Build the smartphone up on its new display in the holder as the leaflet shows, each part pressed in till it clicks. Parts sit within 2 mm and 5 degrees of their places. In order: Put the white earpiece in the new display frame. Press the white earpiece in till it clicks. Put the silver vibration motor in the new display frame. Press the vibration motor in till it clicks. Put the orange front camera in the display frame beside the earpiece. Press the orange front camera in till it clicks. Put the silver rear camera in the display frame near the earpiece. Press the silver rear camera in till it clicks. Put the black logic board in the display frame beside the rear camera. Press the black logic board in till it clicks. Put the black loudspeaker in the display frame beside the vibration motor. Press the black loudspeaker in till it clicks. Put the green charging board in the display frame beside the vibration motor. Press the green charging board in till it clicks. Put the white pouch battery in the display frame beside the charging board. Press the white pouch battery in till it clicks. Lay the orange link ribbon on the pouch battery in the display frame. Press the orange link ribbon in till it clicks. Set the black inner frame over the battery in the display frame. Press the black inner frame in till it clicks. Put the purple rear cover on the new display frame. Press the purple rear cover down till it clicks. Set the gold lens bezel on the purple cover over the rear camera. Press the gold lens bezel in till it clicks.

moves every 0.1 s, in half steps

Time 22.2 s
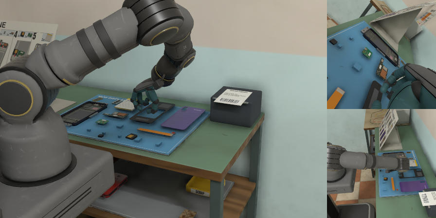C521 R493604508497600504421495561009t514524591i515554592m506536562e501525424

R594510412501512503500
R579512426499510502500
R555512449499508502500
R537512469
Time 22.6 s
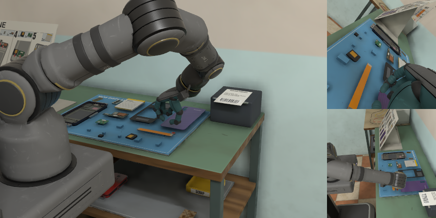C521 R507606494496600505425494566009t514524591i515554592m506536562e502527413

R518508484
hold
hold
hold
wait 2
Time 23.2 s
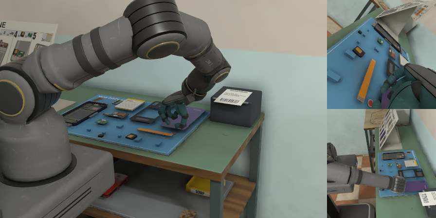C521 R509607492495600504426494566009t514524591i515554592m506536562e502527412

R501500503
hold
R501500503
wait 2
R500508500500502500500
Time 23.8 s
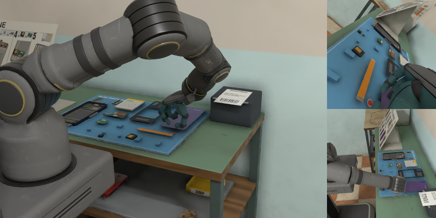C521 R510607492495600504425494566009t514524591i515554592m506536562e502527412

R500516500
R498524499
R498524499
R498522499
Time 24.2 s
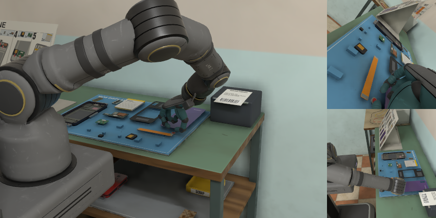C521 R509610492495600505426493567009t514524591i515554592m506536562e503529412

R500518500
R502514501
hold
R500504500
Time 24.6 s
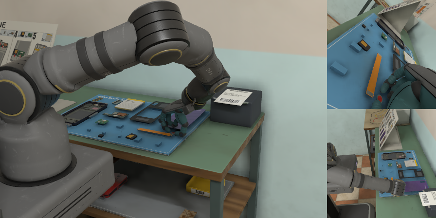C521 R509613492495600505426494567008t515524590i515554592m506536562e503530413

hold
Rt500505500i500495500
hold
R499502502i500495500
Ri501495500
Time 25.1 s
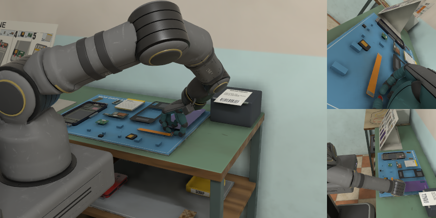C521 R509613492495600505426494567003t515528590i515551592m506536562e503530413

Ri501495500
Rt500497500i501495500
Rt500499499i500498498
Rt500502498i500497497m500500498
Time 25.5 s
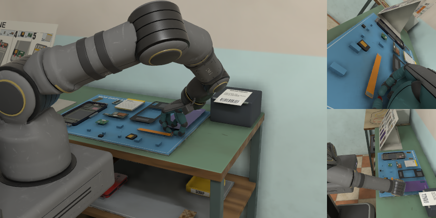C521 R509613492495600505426494567002t515527590i516548592m506536562e503530413

Ri500498498m500500497
Rt501504499i501496499
Rm500500497
Rm500500497
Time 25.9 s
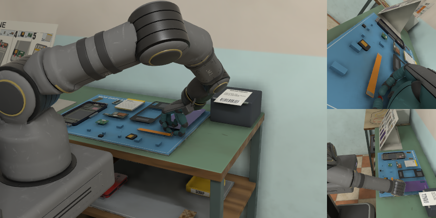C521 R509613492495600505426494567002t515528590i516548592m506536559e503530413

hold
Rm500500497
hold
R500498500
R500492500
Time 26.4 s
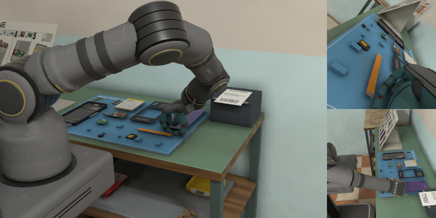C521 R509613492495600504426494567002t515528590i516548592m506536555e503530413

R500484500
R490480502500502500500
R474478508498508499500
R450480516498514499500
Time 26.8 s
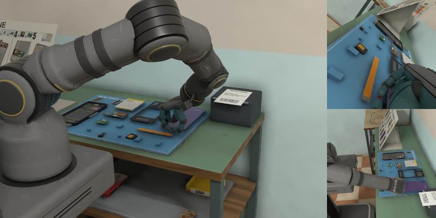C521 R508610492496600504427494568002t515528590i516548592m506536555e502528412

R429482524498524499500m500501499
R416486529499532497500
R409488528497540496500
R409490530496544498500
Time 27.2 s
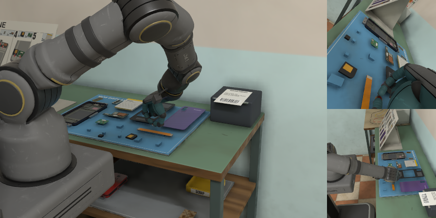C521 R495607497498600503440496580002t515528590i516548592m506537554e497519413

R409492528496546498500
R409492530496548498500
R407494529496550498500
R407494529496552498500
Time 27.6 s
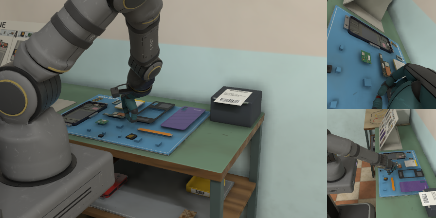C521 R479606502500600501465499594002t515528590i516548592m506537554e488507420

R412496527496550500500
R420496524496544498500
R430498522498538499500
R440498520498534499500
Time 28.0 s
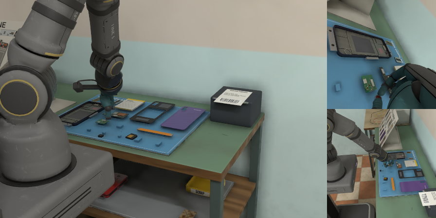C521 R464606506501600498493502600002t515528590i516548592m506537554e472497432

R448498517497528501500
R455498516497524501500t500503499m500500501
R457498515498522499500i500497499m500500502
R457498515498522499500
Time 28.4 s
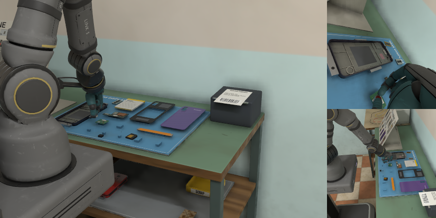C521 R455606509500600497509503600002t515528590i516547592m506537555e459494439

R455498516500520500500m500500502
R450500516500520500500
R448502517498520499500
R448504516497518501500
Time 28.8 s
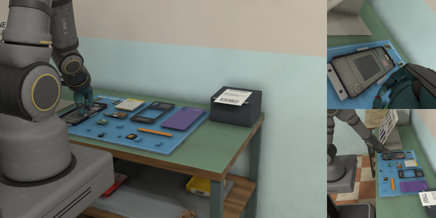C521 R447606512500600497522503598002t515528590i515548592m506537556e450494443

R456508513497516501500
R472508509499512502500
R485506504
R495502502500502500500
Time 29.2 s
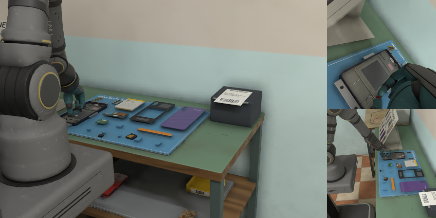C521 R441607514499600496529505595002t515528590i515548592m506537557e448495446

hold
hold
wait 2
R503498499
hold
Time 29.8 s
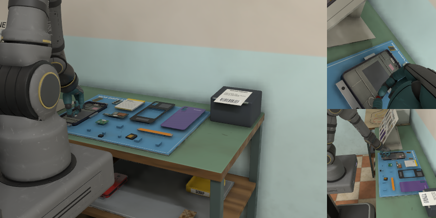C521 R441607514499600496529504596002t515528590i515548592m506537557e448495446

R504498497
R503500499
hold
hold
hold
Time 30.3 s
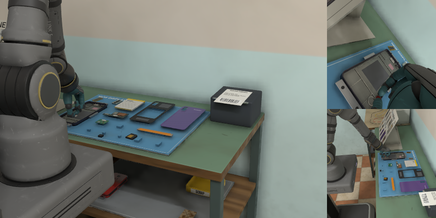C521 R441607514499600496529505596002t515528590i515548592m506537557e448495446

R504508502
R504516502
R504520502
R502518501
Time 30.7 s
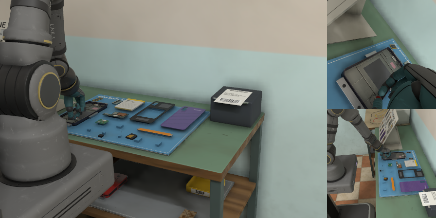C521 R441610514499600495529505596002t515528590i515548592m506537557e449496448

R502514501
R502510501t500502500i500498499
R502506501t500501500i500499500
Rt500499500i500501500
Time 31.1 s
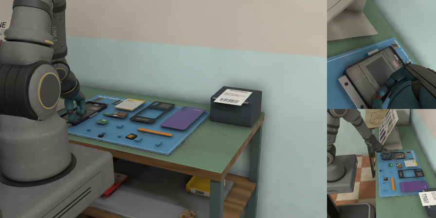C521 R441611514499600496529505596002t515528591i515547592m506537557e450497450

Rt500498500i500502500
Rt500497500i500503500
Rt500498500i499504500m500500502
Rt500501500
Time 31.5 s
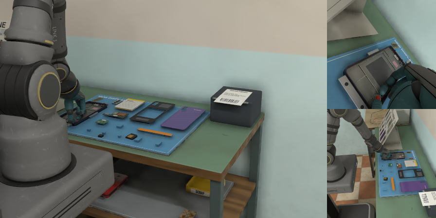C521 R441611514499600496529505596006t515526590i515551592m506537558e450497451

Rt500501500
Ri500502500
Ri500501500m500499502
Ri500500499m500499503
hold
Rm500500502
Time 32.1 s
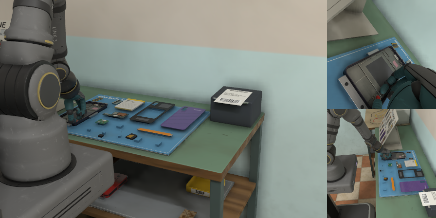C521 R441611514499600496529505596005t515526590i515552592m506536561e450497451

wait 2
R503490499
R500484496502500501500t500497500i500503500
R498484477504500500500t499492501i499507500
R495492458509500500500i499507500
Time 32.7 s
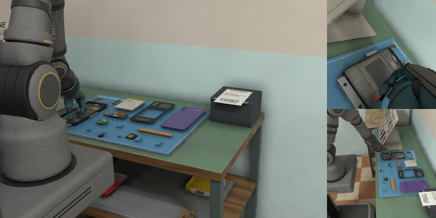C521 R441610513499600497529504596009t514524591i515555591m506536562e449496448

Rt499495500
R501502485
R502506501
R501512503500500500500
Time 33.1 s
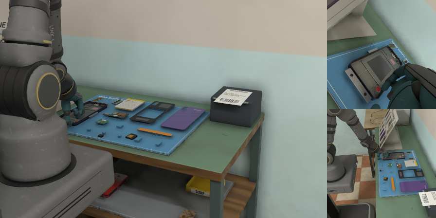C521 R440610509499600500529500596017t514519591i514560591m506536562e449495446

R502514501
R500516500
R502516501
R500514500
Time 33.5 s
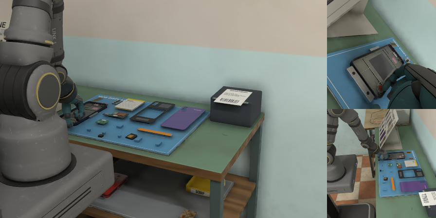C521 R441612509500600500529500596016t514519591i514559590m506536562e450496449

hold
Ri499502503
hold
Ri499503504
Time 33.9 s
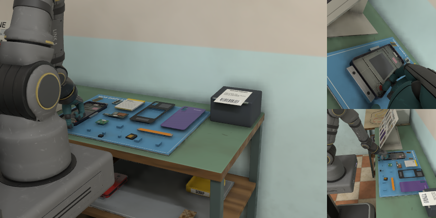C521 R441612509500600501530499596016t514519591i514558589m506536562e450496449

hold
Ri499503505
R499510497i499504505
hold
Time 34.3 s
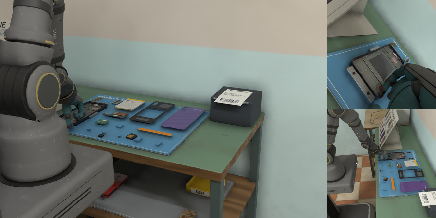C521 R441612509500600501530499596016t514519591i514558590m506536562e450496449

hold
R499496497i499505505
R501484498497498501500
R503474499498490499500i499505504
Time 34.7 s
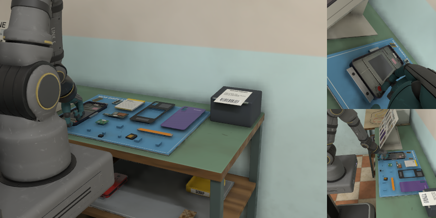C521 R440610509499600501529500596018t514519591i513562595m506536562e450495448

R509472500500478500500
R518472500502460501500i500498498
R529476498502446501500t501501500i500503498
R541482493500442500500t501505500i500503497
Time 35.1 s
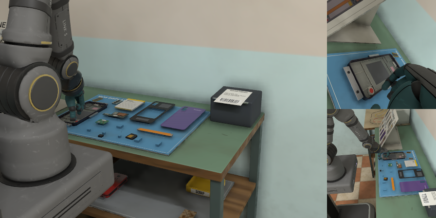C521 R443606509499600502505499600018t514519591i513564593m506536562e451493441

R546488482500444500500t501504500i501498498
R546492473502448501500i501493499
R545494466504446502500i501495500
R546496449504436502500i501495500
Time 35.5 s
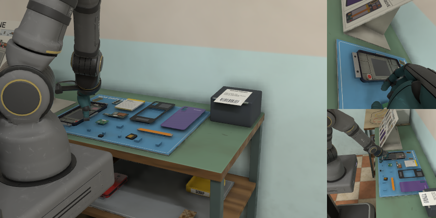C521 R450605504498600501472498596012t515523591i514559592m506536562e469496433

R548498434505426503500t499497500i500499500
R550500435506418501500t499499499i500496498
R547502447505416503500t500499500i500497500e622662385
R538508462504420502500i500498500
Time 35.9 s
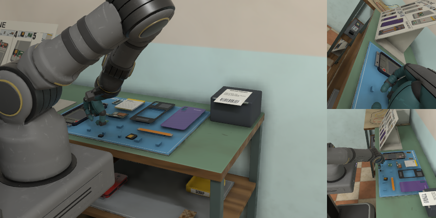C521 R459605494497600504431495572012t514522590i514555591m506536562e497518411

R529512472503428504500t501504499i501496499m500500499
R517514482501444503500t500501500i500499500m500500501
R510514489499460502500t500504499i500496499m500500499
R502510496497478501500t500500501i500501501m500500501
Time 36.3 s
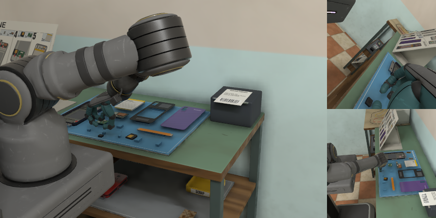C521 R462607490495600504412493547008t514524590i515553591m506536562e504534407

hold
hold
hold
hold
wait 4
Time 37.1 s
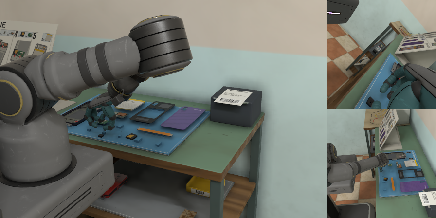C521 R462607490494600503411494545009t515524591i515554592m506536562e504535408

R499510502
R496520503
R496528503
R498526504
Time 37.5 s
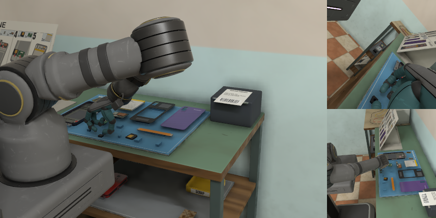C521 R461611491494600503411494545009t515524591i515554592m506536562e505536410

R501520503
R501512503
hold
R500502500
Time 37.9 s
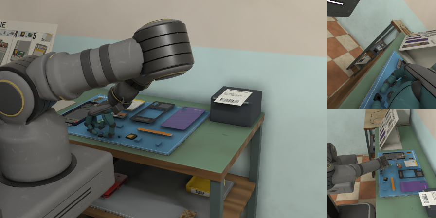C521 R461613491494600503411494545009t515524591i515554592m506536562e505537411

hold
Rt500505500i500495500
hold
Ri500495500
Ri501495500
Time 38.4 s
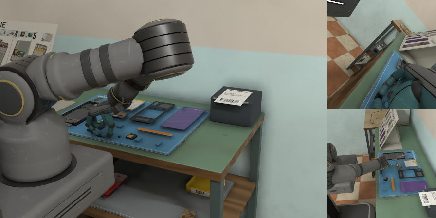C521 R461613491494600503411494545002t515528591i515550592m506536562e505537411

Ri500497500
Rt500498499i500499499
Rt501501498i501497498m500500498
Rm500500497
Rt501504499i501496499
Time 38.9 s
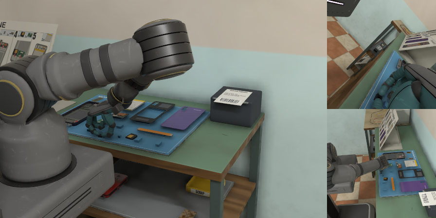C521 R461613491494600503411494545003t515527590i516548591m506536560e505537411

Rt500504499m500500497
Rm500500497
Ri500496498
Rm500500497
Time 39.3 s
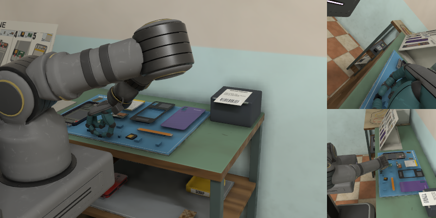C521 R461613491494600503411494545002t515527590i516547592m506536557e505537411

hold
R502496501
R502488501m500501498
R495476506
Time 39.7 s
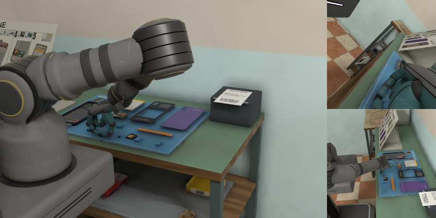C521 R461612491494600503411494545003t515527591i515547592m506537555e505536410

R484466519
R464462543
R442466572
R422474596
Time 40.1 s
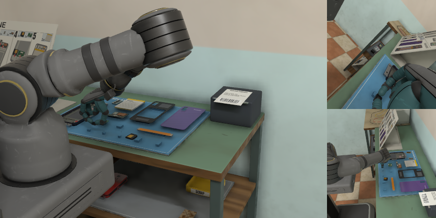C521 R454606499494600502411494545003t515527591i515547592m506537554e505533417

R409484610
R411494604
R422502591e471504613
R441510569e476512584
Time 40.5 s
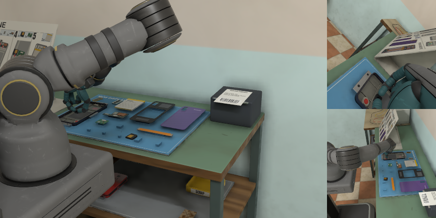C521 R440605517494600502411494545003t515527591i515547592m506537554e501531439

R460514548
R479514526
hold
R498502504
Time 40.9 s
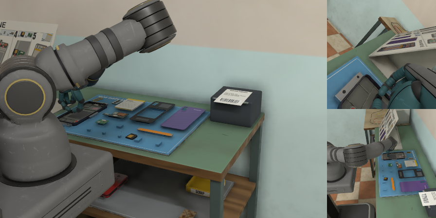C521 R436607521494600502411494545003t515527591i515547592m506537554e498533447

hold
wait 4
R503498499
hold
hold
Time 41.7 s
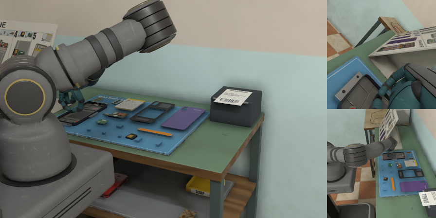C521 R436606521494600503411494545003t515527591i515547592m506537554e498533447

hold
R503510499
R501520498
R501524498
R500522500
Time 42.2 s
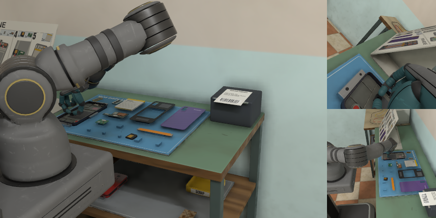C521 R436609521494600503411494545003t515527591i515547592m506537554e499534447

R500516500
R500512500t500503499i501497499
Rt500501500i500499500
Rt500499500i500501500
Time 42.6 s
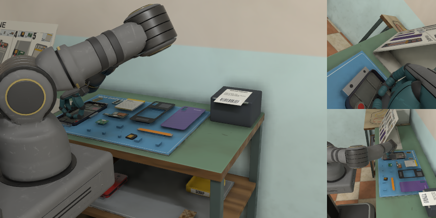C521 R436612521494600503411494545003t515527591i516547592m506537554e499535448

Rt500498500
Rt500497500i500503500
Rt500499500i499504500m500499503
Rt500501500m500500505
